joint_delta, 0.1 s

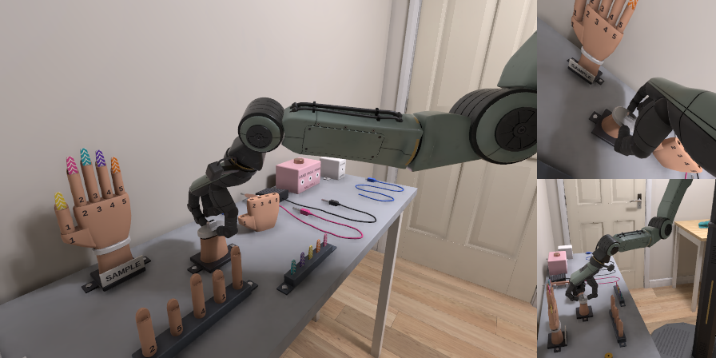R joints -70 27 69 -21 -65 36, 362 621 64, 0 1 -100, 80 60 1, 19, tips 22 30 129, 23 82 130, 8 54 75, -13 52 67. Torso joints 740. Base. Camera -157 622 349, 92 -21 -32, -23 -97 -2

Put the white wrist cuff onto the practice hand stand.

R499499494498507503485t500506498i500494498m500500500r500500500
